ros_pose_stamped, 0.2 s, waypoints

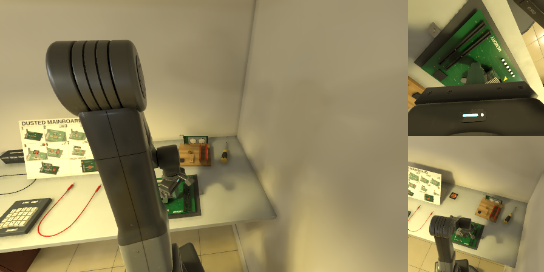R 341 -136 46, 1 0 -100, -57 82 -1, 0. Base. Camera -95 -42 651, 72 -39 -57, -48 -88 0
pose: {position: {x: 0.3410, y: -0.1364, z: 0.0456}, orientation: {x: -0.299, y: 0.954, z: -0.004, w: 0.005}}
gripper: {position: 0.0000}
base: {forward: 0.0000, left: 0.0000, turn_left: 0.000}

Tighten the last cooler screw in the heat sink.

pose: {position: {x: 0.3386, y: -0.1333, z: 0.0299}, orientation: {x: -0.146, y: 0.989, z: -0.001, w: 0.002}}
base: {forward: 0.0001, left: 0.0001, turn_left: 0.000}
